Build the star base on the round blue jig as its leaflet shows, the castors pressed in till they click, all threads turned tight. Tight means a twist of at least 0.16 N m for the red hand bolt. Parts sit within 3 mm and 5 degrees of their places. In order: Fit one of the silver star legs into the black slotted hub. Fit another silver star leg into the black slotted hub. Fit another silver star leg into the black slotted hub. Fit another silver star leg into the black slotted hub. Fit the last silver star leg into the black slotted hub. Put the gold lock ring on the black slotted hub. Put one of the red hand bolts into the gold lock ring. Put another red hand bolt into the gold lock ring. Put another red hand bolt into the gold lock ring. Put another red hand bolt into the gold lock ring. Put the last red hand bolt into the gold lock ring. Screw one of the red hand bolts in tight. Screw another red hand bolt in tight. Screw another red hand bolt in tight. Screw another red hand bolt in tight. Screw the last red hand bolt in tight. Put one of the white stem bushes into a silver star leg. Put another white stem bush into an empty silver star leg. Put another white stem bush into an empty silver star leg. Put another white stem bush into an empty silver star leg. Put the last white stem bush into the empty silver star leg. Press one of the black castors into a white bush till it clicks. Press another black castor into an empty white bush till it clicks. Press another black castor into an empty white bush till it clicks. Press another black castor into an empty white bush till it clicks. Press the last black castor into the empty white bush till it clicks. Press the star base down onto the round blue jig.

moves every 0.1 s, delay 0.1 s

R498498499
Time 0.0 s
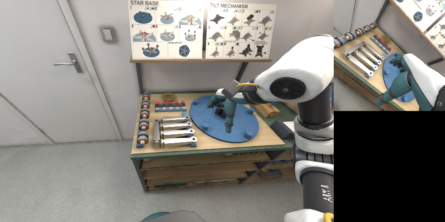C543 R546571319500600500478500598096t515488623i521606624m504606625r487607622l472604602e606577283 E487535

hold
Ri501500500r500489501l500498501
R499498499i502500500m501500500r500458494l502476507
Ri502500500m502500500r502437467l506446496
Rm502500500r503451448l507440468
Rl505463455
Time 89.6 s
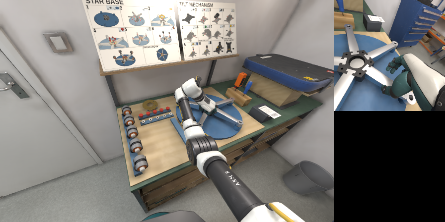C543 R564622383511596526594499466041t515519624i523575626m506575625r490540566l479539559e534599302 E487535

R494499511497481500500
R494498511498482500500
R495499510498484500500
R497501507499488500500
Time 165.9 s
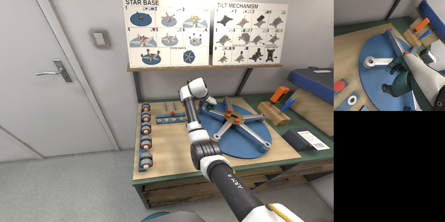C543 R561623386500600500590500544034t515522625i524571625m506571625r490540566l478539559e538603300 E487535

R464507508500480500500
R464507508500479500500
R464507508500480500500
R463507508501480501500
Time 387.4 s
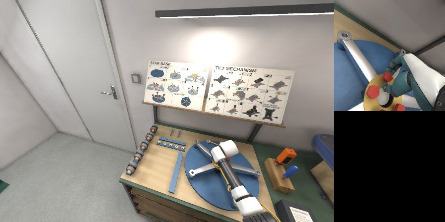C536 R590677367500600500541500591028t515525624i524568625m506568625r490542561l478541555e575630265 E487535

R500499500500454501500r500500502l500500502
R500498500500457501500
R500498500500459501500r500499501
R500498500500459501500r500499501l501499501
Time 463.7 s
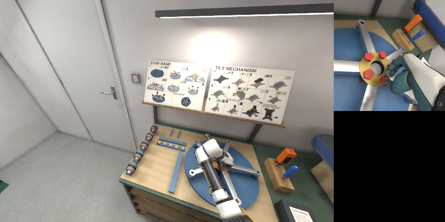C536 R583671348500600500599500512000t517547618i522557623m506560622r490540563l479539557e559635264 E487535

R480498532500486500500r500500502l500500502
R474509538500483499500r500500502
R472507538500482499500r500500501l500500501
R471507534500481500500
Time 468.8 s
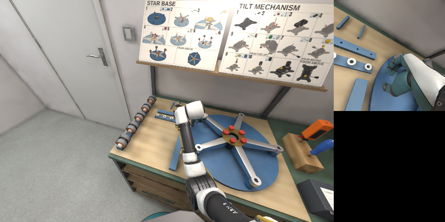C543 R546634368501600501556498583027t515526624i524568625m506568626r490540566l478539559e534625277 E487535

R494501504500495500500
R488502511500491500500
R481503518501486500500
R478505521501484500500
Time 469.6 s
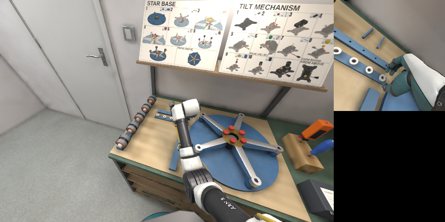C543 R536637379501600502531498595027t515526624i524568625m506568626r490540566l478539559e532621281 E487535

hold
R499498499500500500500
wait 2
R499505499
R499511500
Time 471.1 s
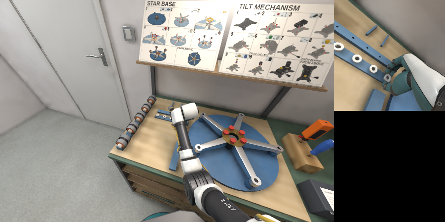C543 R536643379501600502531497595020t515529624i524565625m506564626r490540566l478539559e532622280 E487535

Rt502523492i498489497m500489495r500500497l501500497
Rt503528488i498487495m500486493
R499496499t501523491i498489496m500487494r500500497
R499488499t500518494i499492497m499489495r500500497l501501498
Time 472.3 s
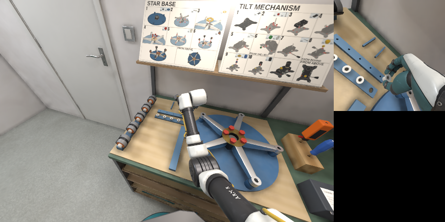C543 R541629388500600501511499599016t515531624i524562625m506563626r490541558l479541553e539613291 E487535

R532480497500480500500t500508498i499497499m500494497r500501500
R537481488500480500500t501511497i499496499r500501498l500501499
R538485482500482500500m499494498l500501498
R530495483500487500500t501512497m499493498
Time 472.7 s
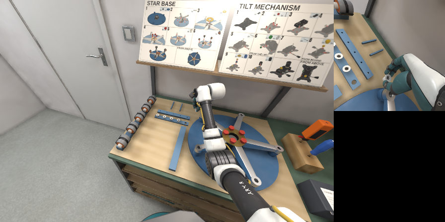C543 R554622389500600500483500598015t515532624i523561625m507562625r490542558l478541553e555609294 E487535

R518504487500492501500t500511497r500500499
R507506493499496501500t499507498i500498499m500494497l500500499
Rt499503499i500499500m500496498
Rt499502500l501500500
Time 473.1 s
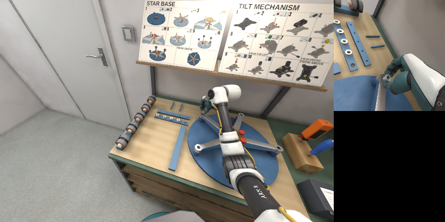C543 R562623384500600500469500595014t516533624i523561625m506563626r490543557l478541552e568610290 E487535

Rt499504499r500500501l501500501
hold
R499499499t499504499i500501500m500498499r500499502l500499502
R498500500501500500500t500503499r500499502
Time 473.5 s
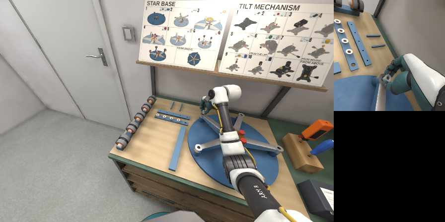C543 R562623384500600499469500595016t515531624i524561625m506562625r490542557l478541552e568609290 E487535

R498501501l501499502
R499501500m500497499r500500501
R499501499t500506498i500498499m500495498
R499502499t500509498i499497499m500494498r500501499l500501499
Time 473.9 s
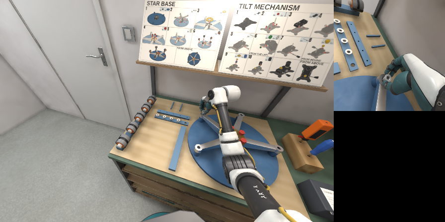C543 R562624384500600500469500595016t515531624i524562625m506563625r490542559l479540554e567610290 E487535

R499502499t500510498i499496499m500493498r500501498l500501498
Rt500513496i499495498m500492497r500501497
Rt500510497i500497499m500493497l500501498
Rt500507498i500499500m500495498
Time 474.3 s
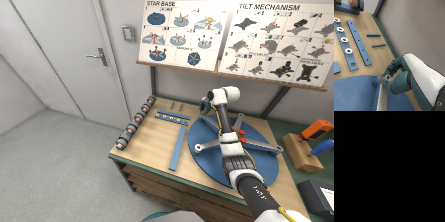C543 R562625384500600500469500595014t515532624i523560625m506563625r490543558l479541552e567610290 E487535

Rt500505498m500496498
Rt499504499i500499500
R499500499t499504499i500499500l500500501
R499503499t499505499r500500501
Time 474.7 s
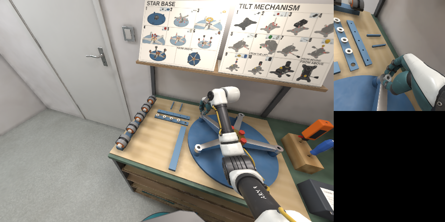C543 R562625384500600500469500595015t515532624i523561625m506563625r490543557l478542551e567610290 E487535

R499505498t500506499
R500505498t500505499m500497499r499500500
Rt500501500m500499500r500500499
Rt500499500i500501500m500501500
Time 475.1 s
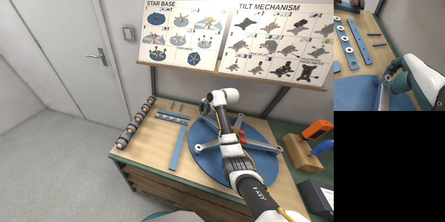C543 R562627384500600500469500595015t515532624i524561625m506563625r490543557l478542552e567611289 E487535

R499500499500500499500t500497500i500504500m500503500
Rt500495500i500506500m500505500
Rm500505500
hold
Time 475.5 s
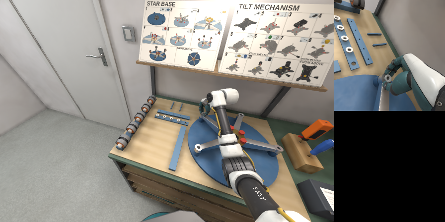C543 R562627384500600501469500595021t515528624i523563624m506565625r490543557l478542552e567611289 E487535

Rm500504501
R500497499t500501499i500499500m500503501
R498490499t500501500m500503502
R495483499500498500500
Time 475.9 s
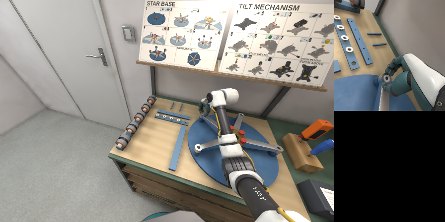C543 R562627384500600500469500595026t515526624i524566625m506568625r490543557l478542552e567611289 E487535

R481487498501491500500i500501500m500499500r500499502l500500501
R468498498501485500500t500499500r500497504l501497503
R459509498500482500500r500498506l501497504
R459513498500481500500i500501500l500499502
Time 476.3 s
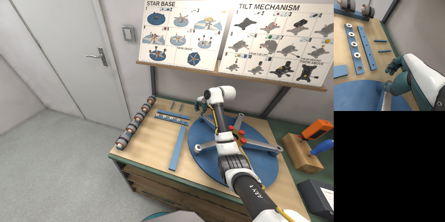C543 R553625384500600501456499590026t515526624i524567625m506568625r490540560l478540554e564611291 E487535

R459516497501480501500l500500502
R460515497501481501500r500500502
R460515497501481501500r500500502
R460514498501481501500r500500502l500500502
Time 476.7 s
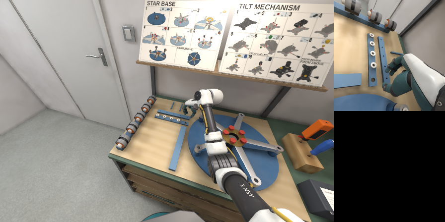C543 R537632383499600501433498575027t515526624i524567625m506568625r490540564l478539557e554612292 E487535

R466512498501484500500r500500502
R475509498500489500500
R486504498500494500500l501500501
hold
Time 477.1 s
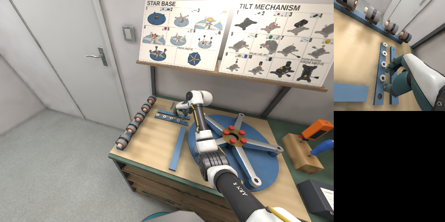C543 R525637383498600502420498560027t515526624i524568625m506568625r490540566l478539559e546611294 E487535

hold
hold
hold
R500504499
R500510499500500501500
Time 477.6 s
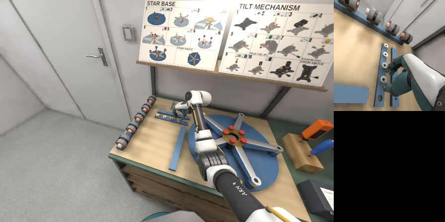C543 R524637383498600502419498559027t515526624i524568625m506568625r490540566l479539559e545611294 E487535

R500514498
R500512499
R499506499
hold
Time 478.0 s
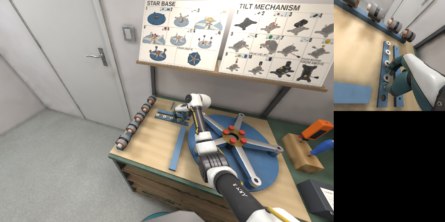C543 R524642383497600502419497559027t515526624i524568625m506568625r490540566l479539559e546612293 E487535

hold
Rt500505500i500496500m500495500
hold
Ri500496500m500496500
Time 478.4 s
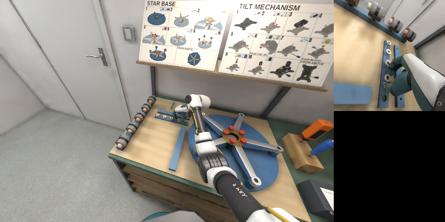C543 R524643383497600502419497559022t515528624i524566625m506565625r490540566l479539559e546612293 E487535

Rt500505499m500498499
Rt501517495i499493498m500492497r500500498l500500498
Rt503527490i498488496m500487495r500500497
R499497499t502518493i499491497m500490496l501500497
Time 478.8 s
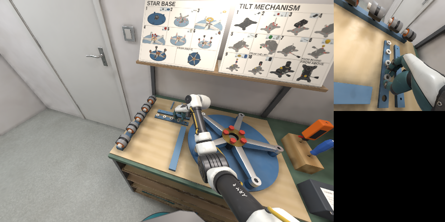C543 R524643383497600502419497559014t516533624i524562625m506562625r490540565l479539558e546612293 E487535

R499489499t501516494r500500497
R500479499t500513496i499492498m499493497r500500497l501501498
R504469498500499500500t500511496i498494498l500500498
R510466495500497500500t500510497m500494498r499500497l500500498
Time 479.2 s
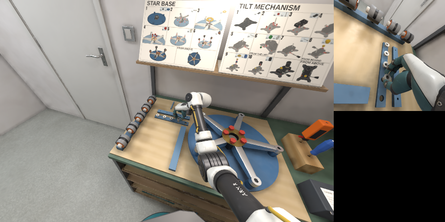C543 R524638383497600502419497559014t516533624i524562625m506562625r491540561l480540555e546611293 E487535

R526476489500491499500t500508498i499496499m500495499l500500498
R539491481499486499500m500495498r500501497l500501498
R543496471499484499500l500501498
R537491462500483500500r500501498
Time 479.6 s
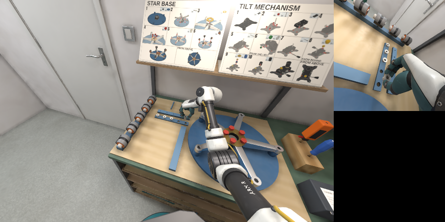C543 R536631378498600501412498547014t515532624i524562625m506562625r490540558l479540553e555609294 E487535

R527487454500483500500t500508498i499497499m500496499r500501498l500501499
R519486449499484500500t500507498m500497499
R510487446499485499500t500506498i500498499r499501499
R504487446499486499500r499502500
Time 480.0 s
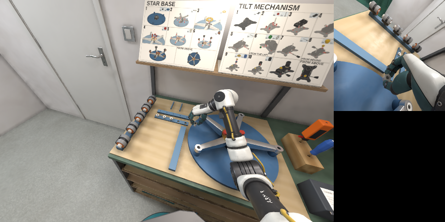C543 R547626359499600501403498526015t515532624i523562625m506562625r490542556l478541551e574611285 E487535

R498487445499488500500
R494487446499489500500t500509498i499496499m500496498r500501500
R491488446499489500500t501513496i499494498m500494497
R490491449499490500500t501514496m500493497
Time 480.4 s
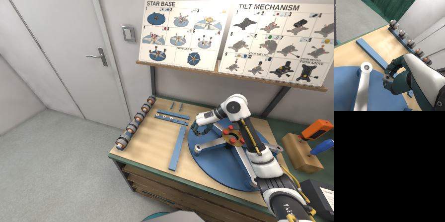C543 R546622338500600501400500509014t515533624i524562625m506562625r490543556l478541551e592609273 E487535

R491499462499493501500
R493506478t501513496i499494499r500500499
R496506491499499501500t500512497
hold
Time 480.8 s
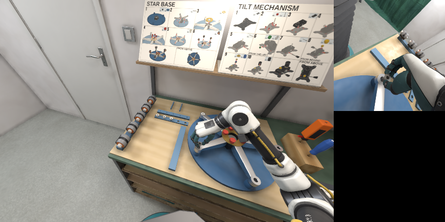C542 R543622325500600500400500500014t515533624i524562625m506562625r490543556l478541551e603603264 E487535

Rt500509497i499496498m500495498
Rt500507498i499497499m500497499
Rt500505499i499499500m500498500
R499499499t500504499i500499500r500500501l500500501
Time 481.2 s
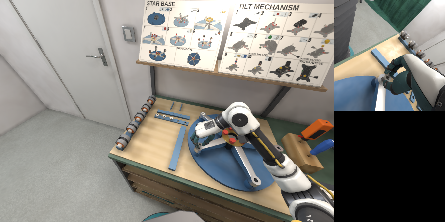C542 R543623324500600500400500500015t515532624i524562625m506562625r490543556l478541551e604603263 E487535

R499500499499500500500r500499502
R499501500498500500500t500502499m500498499r500499502l501499502
R499501500i500499499r500499502l501499502
R499502500t500501500r500499503l501499503
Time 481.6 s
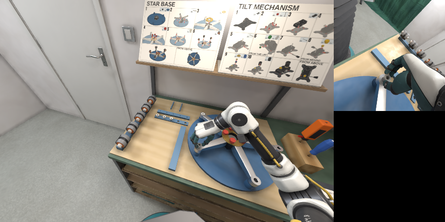C542 R543623324499600498400499500016t515532624i524562625m506562625r490542558l479541553e603604264 E487535

R499502499t500504499m500498499
R499502499t501509498i499497500m500496499r500500501l500500501
Rt501514496i499495499m500494498r500501498l500501498
hold
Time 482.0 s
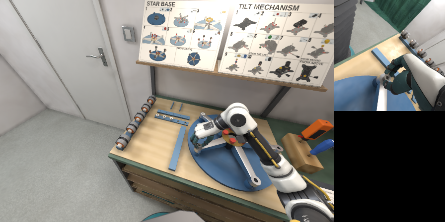C542 R543625325499600498400499500015t515532624i524562625m506562625r490541560l479540555e602605264 E487535

Rt501510497r500501497l500501498
Rt501507498i499496499m500495498l500501498
Rt500504499i499497500m500496499
R499501499t500503499i499498500m500497499
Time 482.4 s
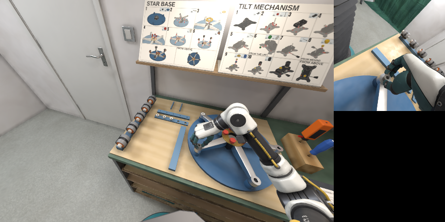C542 R543625325499600498400499500015t515533624i524562625m506562625r490542557l478542552e602605263 E487535

R499504499r500500501l501499501
R499505499t500503499i500499499m500498499r500499502l501499502
R499504499t500502500
R499502499t500501500i500499500m500499500r500500499l500501500
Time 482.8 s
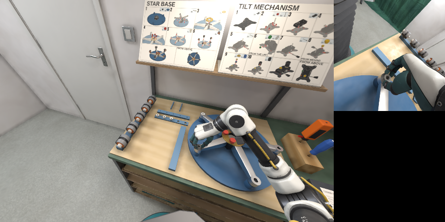C542 R543627324499600498400499500016t515531624i523562625m506562625r490542559l479541553e601606263 E487535

Rt500499500i500501501m500501500l500500499
Rt500498500i500504501m500504501l500500499
Rt500496499i500506500m500506500l500500499
Rt500495500i500508500m500508500r500499502l500499502
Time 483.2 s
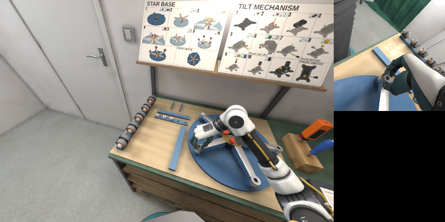C542 R543627325499600498400499500019t515529624i523563625m506563625r490542557l478541552e601607263 E487535

Rm500508500r500497503l500499503
Rt500498500i500502500r500499506
R500497499t500501500i500499500m500500501
R501490502t500501500m500497500l500500502
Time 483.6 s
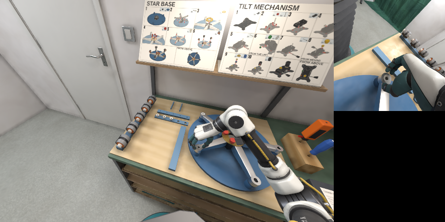C542 R543627324499600498400499500031t515525624i523570625m506571625r490540562l478540555e601607262 E487535

R503483508501501499500r500500502
R507487526501504500500r500500502
R511497544500506500500l500500502
R508505555500509500500r500500501
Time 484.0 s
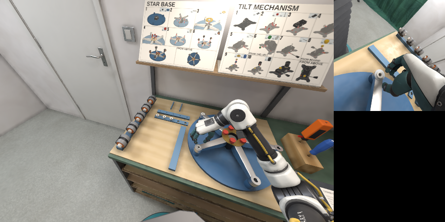C542 R545623332499600499400499504028t515526624i523568625m506568625r490540565l478540557e600606267 E487535

R500508557500511500500
R490509556501513500500l501499502
R481509554501514500500
R472509549502515500500
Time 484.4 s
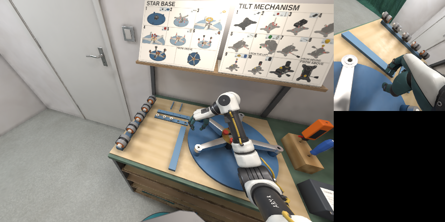C543 R545627355498600498402498519028t515526624i523568625m506568625r490540566l479539559e580612281 E487535

R465509547502515500500
R460509542502516499500
R456508539502516499500
R454509534502516499500
